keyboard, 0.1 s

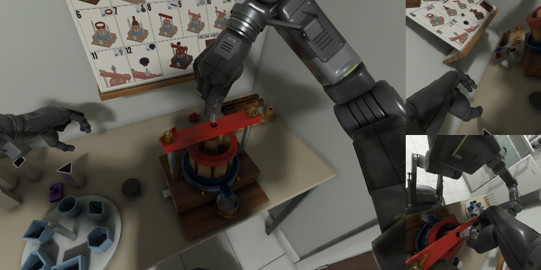R 31 263 329, -14 98 11, -59 1 -81, 12, tips 15 28 124, 15 65 125, 7 45 63, -10 42 56, -22 42 51. L -331 397 344, 10 97 24, -36 26 -90, 44, tips 15 -17 125, 23 -77 126, 6 -76 125, -10 -41 66, -21 -39 60. Base. Head -13 43. Camera 578, 1 74 67, 100 -2 0

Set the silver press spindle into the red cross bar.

R> x12 L> x1
